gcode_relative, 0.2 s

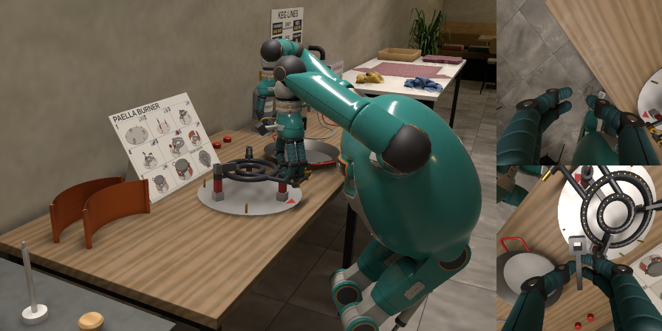R 382 -180 219, 0 0 -100, 94 35 0, 1, tips 0 -10 145, 12 8 146, -12 8 146. L 380 355 238, -2 4 -100, 36 -93 -4, 20, tips 0 19 146, 12 -18 147, -12 -19 146. Base. Camera 516 1416 650, -4 -94 -34, -100 4 1

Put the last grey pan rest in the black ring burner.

T1 G91 G1 X-1.8 Y47.4 Z-2.0 A-0.2 B0.1 C10.8 S0.0
T2 G91 G1 X0.0 Y0.0 Z0.0 A0.0 B0.0 C0.0 S20.4
